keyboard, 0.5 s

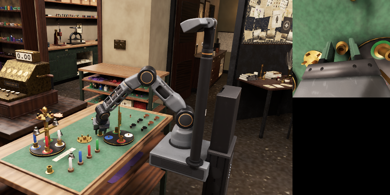R -261 690 1429, -17 87 47, 94 0 33, 43. Base. Camera 731, 1 30 95, 100 -4 0

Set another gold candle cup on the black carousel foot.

> f1 w1 x43
